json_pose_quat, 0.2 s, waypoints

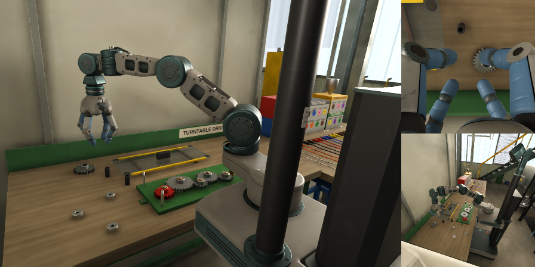R 610 310 141, -1 0 -100, 71 70 -1, 48, tips 0 -33 157, 34 0 157, 0 34 157, -33 0 157. Base. Camera -290 505 443, 77 -56 -30, -57 -82 6
{"arm": {"position": [0.610, 0.310, 0.141], "rotation": [0.004, -0.386, -0.922, 0.002], "gripper": 0.048, "thumb": [0.000, -0.033, 0.157], "index": [0.034, 0.000, 0.157], "middle": [0.000, 0.034, 0.157], "ring": [-0.033, 0.000, 0.157]}, "base": [0.000, 0.000, 0.000]}

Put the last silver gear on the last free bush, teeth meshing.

{"arm": {"position": [0.642, 0.346, 0.119], "rotation": [0.000, -0.382, -0.924, 0.001], "thumb": [0.000, -0.034, 0.157], "index": [0.033, 0.000, 0.157], "middle": [0.000, 0.033, 0.157]}}
